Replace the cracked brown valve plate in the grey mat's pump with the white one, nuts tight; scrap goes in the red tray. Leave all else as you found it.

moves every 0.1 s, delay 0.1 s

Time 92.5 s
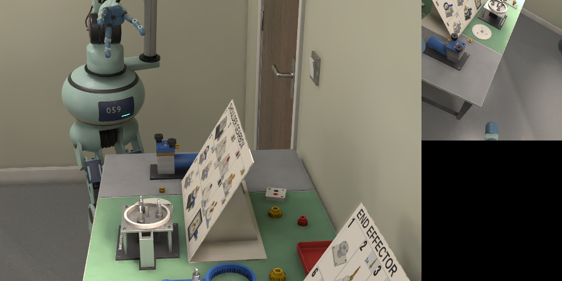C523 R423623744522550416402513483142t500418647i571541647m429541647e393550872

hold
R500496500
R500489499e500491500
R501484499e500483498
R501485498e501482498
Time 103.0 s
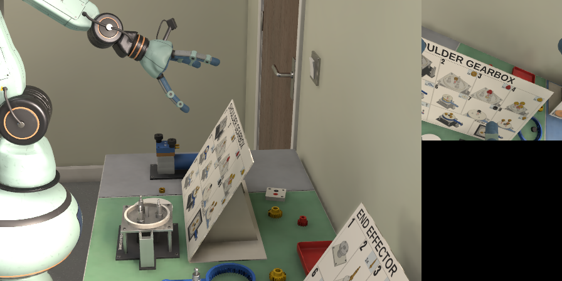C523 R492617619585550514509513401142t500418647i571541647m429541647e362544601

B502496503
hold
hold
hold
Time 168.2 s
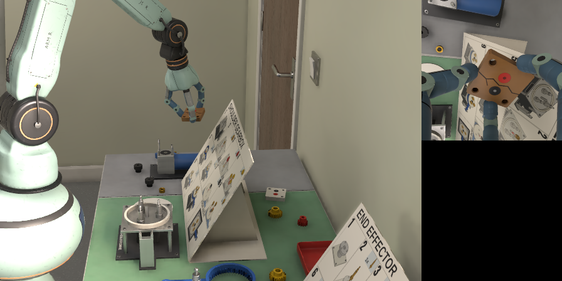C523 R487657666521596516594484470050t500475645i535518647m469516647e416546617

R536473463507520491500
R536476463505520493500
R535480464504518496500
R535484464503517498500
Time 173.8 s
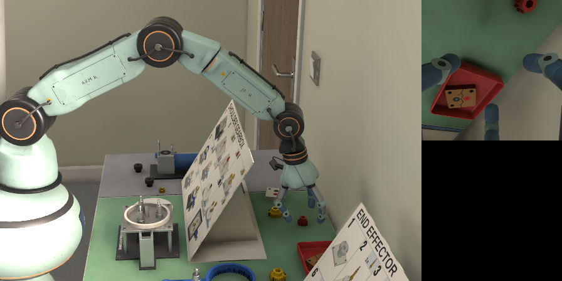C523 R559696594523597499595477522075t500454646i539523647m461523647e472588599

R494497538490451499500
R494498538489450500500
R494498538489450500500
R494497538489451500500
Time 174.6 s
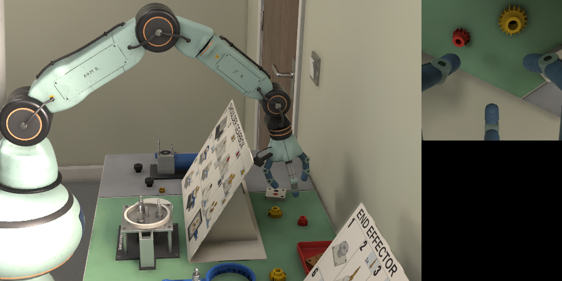C523 R554694628522598504480501598075t500454646i539523647m461523647e468584614

R494499541491451508500
R495503540492452510500
R496514535494454510500
R497525527496458508500
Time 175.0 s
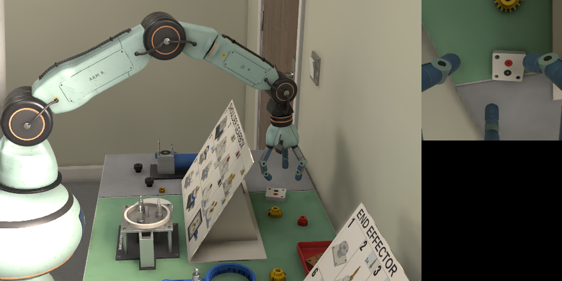C523 R551694645507600501419505558075t500454646i539523647m461523647e470591623

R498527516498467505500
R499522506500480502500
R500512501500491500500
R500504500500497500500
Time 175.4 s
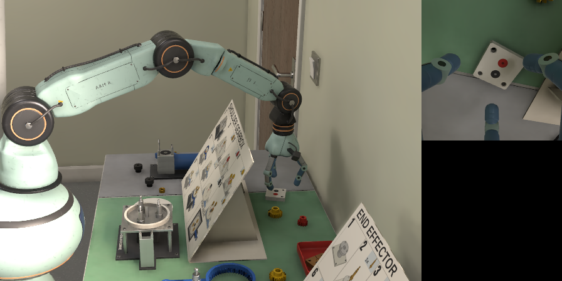C523 R550705651500600500402500519075t500454646i539523647m461523647e474604628

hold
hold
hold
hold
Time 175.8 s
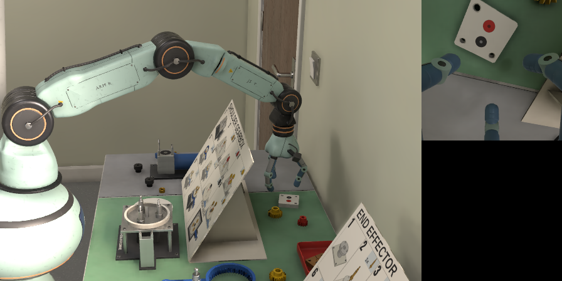C523 R550705651500600500402500518075t500454646i539523647m461523647e475605629

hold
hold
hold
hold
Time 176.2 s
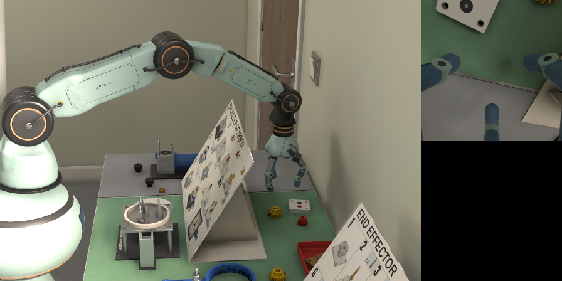C523 R550705651500600500402500518075t500454646i539523647m461523647e475605629

R500495499501513498500
R501489498502527497500
R502486495503538495500
R503487491505545492500
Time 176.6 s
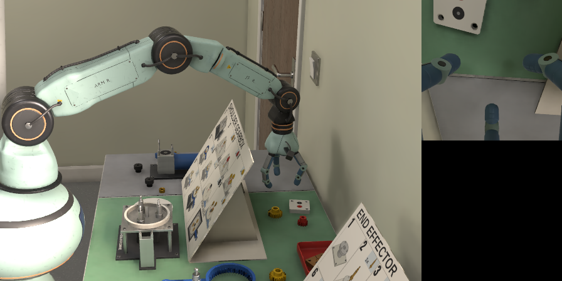C523 R550702651503600502410502544075t500454646i539523647m461523647e474601628

R505488488507549492500
R506490487508551494500
R507493487509551498500
R507494487509551500500
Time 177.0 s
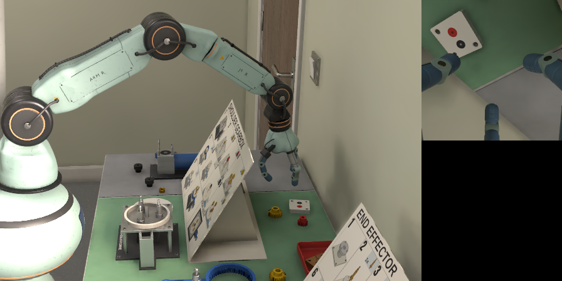C523 R553697646516599504465502594075t500454646i539523647m461523647e470591624

R508495486508551502500
R508496486508552502500
R508500486508551503500
R508503486508551504500
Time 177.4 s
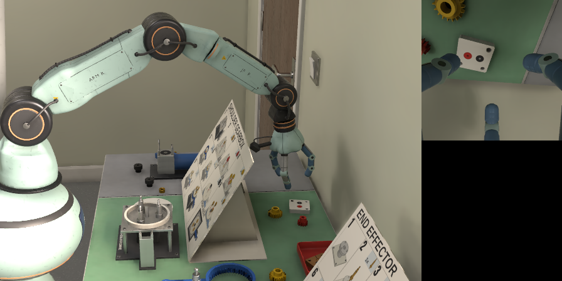C523 R556695640517598504541490591075t500454646i539523647m461523647e471591621

R508507488506551507500
R507511491504550509500
R505515493502548510500
R503516495501545509500
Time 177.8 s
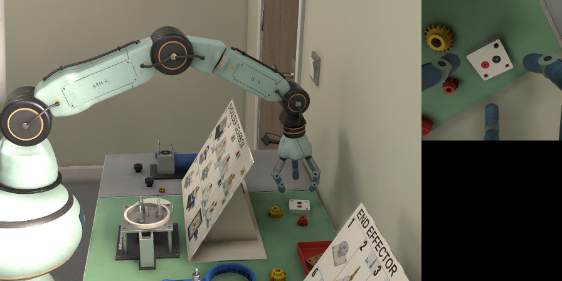C523 R559699635508600501593492535075t500454646i539523647m461523647e475599619

R502515498500534506500
R501513499500522503500
R500508500500511501500
hold
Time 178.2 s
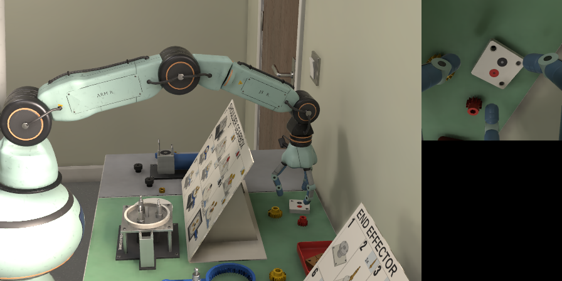C523 R559705633499600500600500491075t500454646i539523647m461523647e479611619

hold
hold
R500510500
R500519501500500499500
R500520501
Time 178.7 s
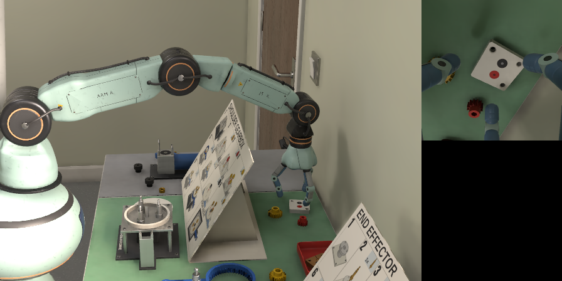C523 R559707634500600500599500490075t500454646i539523647m461523647e480613619

R500515500t500506500i495497500m505497500
Rt500512500i490494500m511494500
R500502500t500512500i490494500m511494500
Rt500512500
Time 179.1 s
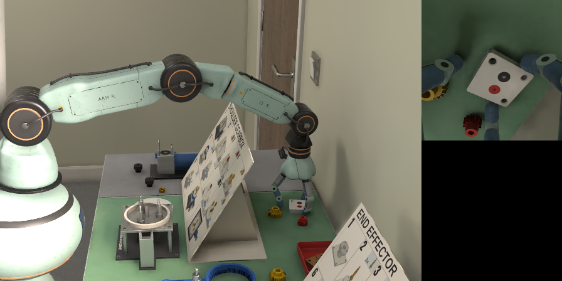C523 R560713634500600500599500490065t500460647i535521647m465521647e480616620

Rt500512500i500501499m499501499
Rt500512500
Rt500504500i496499499m504499499
Rt500500499i489494498m512494498
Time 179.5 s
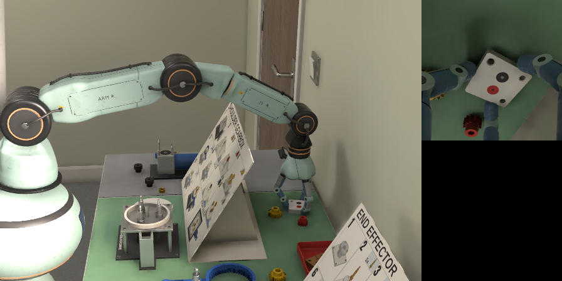C523 R559713634501600500599499490055t500475647i535520647m465520647e480616620

Rt500502498i483491496m518490496
Rt500506496i481491494m520491494
Ri482494495m519494495
Rt500507497i482495495
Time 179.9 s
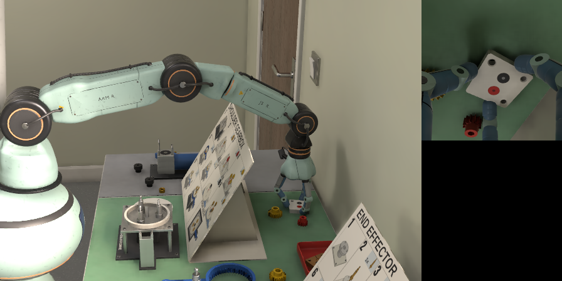C523 R559713634500600500599500490050t500475646i534516647m467516647e480616620

Ri482496496m518495495
hold
Rm518496495
R500498500i482496495
R500487500
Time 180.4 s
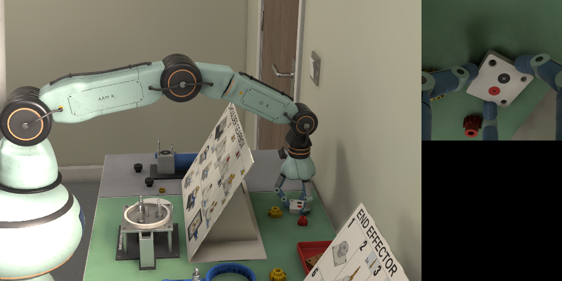C523 R559713634501600500599499490050t500475645i534517647m467517647e480616620

R499474501m519496495
R497460503501500497500
R494450507502500493500i481496495
R491442511503500489500t500505498
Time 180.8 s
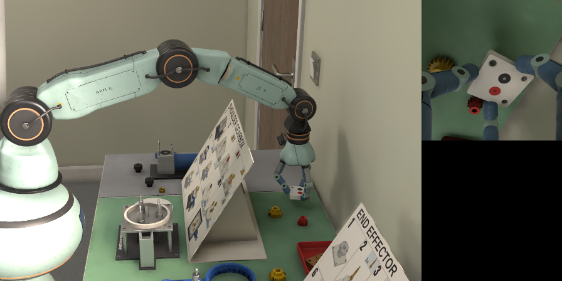C523 R559700635504600501599496490050t500476645i534517647m467517647e478607620

R489440513503498486500
R488441514501486483500
R487441515498474481500i481496495
R483444515495469482500
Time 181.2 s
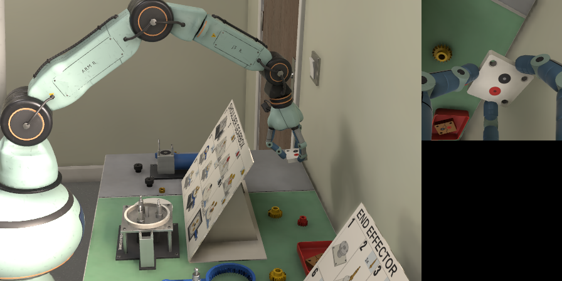C523 R555674641527596506596473504050t500476645i534517647m467518647e463579620

R479448515493467485500
R473452517490465488500t500504499i481497495
R467455519487463490500
R460460521485461493500m519496495
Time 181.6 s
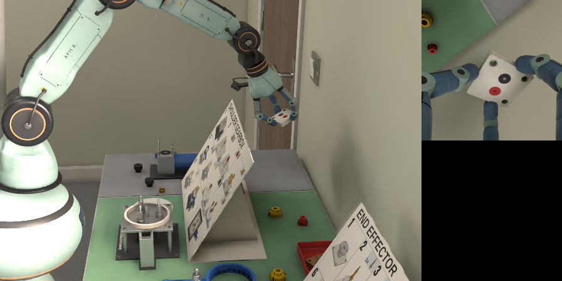C523 R545651648543589513572457554050t500476645i533517647m467517647e444560618

R456467521484460496500
R453475521484460496500
R450483522484460496500
R448493523484460496500t500503499
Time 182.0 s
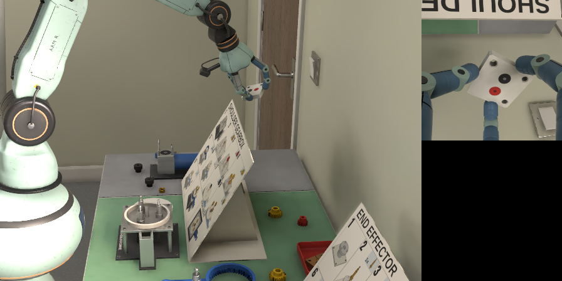C523 R525638658542589518523471593050t500476645i533518647m467518647e426549616

R447502524485459496500i480497495
R447510525485457496500m520497495
R448516526485457497500
R451523528485457501500m520497494
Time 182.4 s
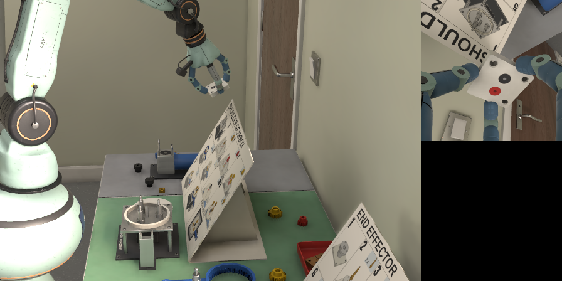C523 R501639668536591521460494592050t500476645i533518647m467518647e413544613

R453530529483456504500
R458536528483458506500
R461541527483458508500
R465545525485460509500
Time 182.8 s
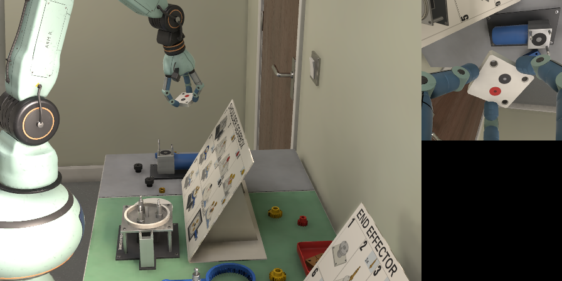C523 R481653680518597515413509548050t500476645i533518647m467518647e414545618

R470549523487463509500
R478551517491470507500
R485552511494478505500
R492542505497488503500
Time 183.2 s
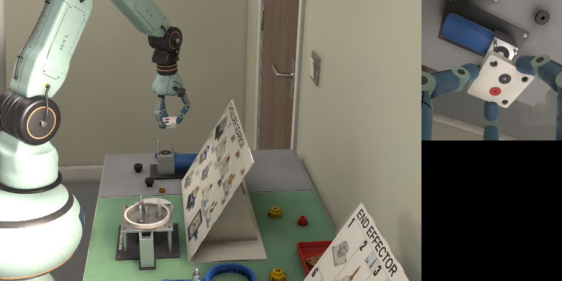C523 R469675689502600502400502498050t500476645i533518647m467518647e424554634

R498528502
R499514500t500502499
R500504500500500500500
hold
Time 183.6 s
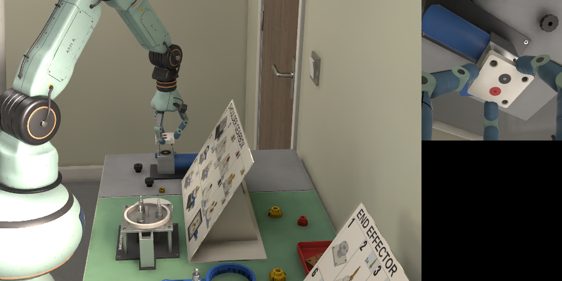C523 R467686690500600500400500491050t500476645i533518647m467518647e429560642

hold
R501500500500501501500
R502501501500501503500
R502503502499500504500
